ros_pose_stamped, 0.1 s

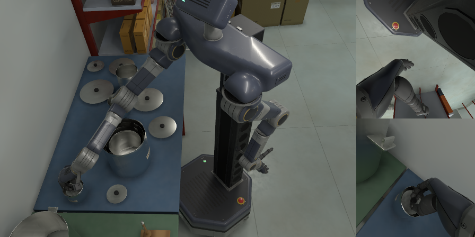R 698 -111 896, 3 -2 -100, 82 -58 3, 11, tips 15 34 124, 24 59 125, 6 61 124, -10 43 56, -22 42 51. L -209 194 646, -98 -1 -19, -19 0 98, 96, tips 15 21 118, 21 -115 119, 4 -115 120, -13 -116 117, -28 -113 96. Base. Camera 604 684 2051, -32 -55 -77, -82 57 -7
right_pose: {position: {x: 0.6980, y: -0.1110, z: 0.8961}, orientation: {x: 0.888, y: 0.460, z: 0.006, w: 0.015}}
right_gripper: {position: 0.0111}
right_thumb: {thumb_x: 0.0152, thumb_y: 0.0339, thumb_z: 0.1242}
right_index: {index_x: 0.0244, index_y: 0.0594, index_z: 0.1252}
right_middle: {middle_x: 0.0065, middle_y: 0.0606, middle_z: 0.1243}
right_ring: {ring_x: -0.0104, ring_y: 0.0431, ring_z: 0.0556}
right_little: {little_x: -0.0220, little_y: 0.0422, little_z: 0.0508}
left_pose: {position: {x: -0.2092, y: 0.1936, z: 0.6456}, orientation: {x: 0.547, y: -0.544, z: -0.449, w: 0.451}}
left_gripper: {position: 0.0960}
left_thumb: {thumb_x: 0.0149, thumb_y: 0.0212, thumb_z: 0.1181}
left_index: {index_x: 0.0209, index_y: -0.1149, index_z: 0.1194}
left_middle: {middle_x: 0.0040, middle_y: -0.1149, middle_z: 0.1200}
left_ring: {ring_x: -0.0126, ring_y: -0.1155, ring_z: 0.1167}
left_little: {little_x: -0.0280, little_y: -0.1127, little_z: 0.0962}
base: {forward: 0.0000, left: 0.0000, turn_left: 0.000}

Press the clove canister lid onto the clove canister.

right_pose: {position: {x: 0.6976, y: -0.1108, z: 0.8946}, orientation: {x: 0.888, y: 0.460, z: 0.006, w: 0.015}}
right_gripper: {position: 0.0093}
right_thumb: {thumb_x: 0.0152, thumb_y: 0.0329, thumb_z: 0.1242}
right_index: {index_x: 0.0244, index_y: 0.0604, index_z: 0.1252}
right_middle: {middle_x: 0.0065, middle_y: 0.0616, middle_z: 0.1243}
right_ring: {ring_x: -0.0106, ring_y: 0.0434, ring_z: 0.0554}
right_little: {little_x: -0.0215, little_y: 0.0421, little_z: 0.0508}
left_pose: {position: {x: -0.2089, y: 0.1937, z: 0.6456}, orientation: {x: 0.547, y: -0.544, z: -0.449, w: 0.451}}
left_thumb: {thumb_x: 0.0149, thumb_y: 0.0214, thumb_z: 0.1180}
left_middle: {middle_x: 0.0040, middle_y: -0.1156, middle_z: 0.1208}
left_ring: {ring_x: -0.0126, ring_y: -0.1152, ring_z: 0.1165}
